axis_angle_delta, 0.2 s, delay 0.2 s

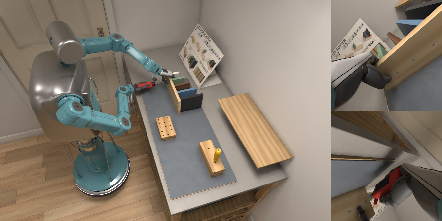R 475 174 69, 99 8 -6, -10 86 -50, 36, tips 7 20 123, 23 68 125, 4 73 126. L 618 145 86, 6 2 -100, -99 -9 -6, 8, tips 15 -46 120, 22 -68 128, 8 -70 128. Base. Camera 302 -980 1219, 16 61 -78, 97 -26 0

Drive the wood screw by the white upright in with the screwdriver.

right position: 1.9 -0.3 0.1; rotation: 0.90 0.25 -0.37 0.8; gripper: 2.1; thumb: 1.0 3.3 -0.9; index: -0.2 -1.9 -0.6; middle: 0.0 -1.4 -0.4
left position: -1.4 -0.1 -2.5; rotation: 0.06 1.00 -0.05 3.4; gripper: 0.0; thumb: 0.7 -3.4 -2.3; index: -0.4 4.6 -2.3; middle: -0.3 2.9 -1.2
